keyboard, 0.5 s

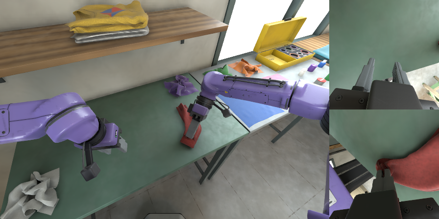R 101 485 306, -36 74 -56, 40 67 63, 4. L -149 407 208, 14 97 20, 99 -15 4, 41. Base. Head 0 48. Camera 519, 0 74 67, 100 0 0

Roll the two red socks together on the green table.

R> d9 r14 w13 i2 l1 z23
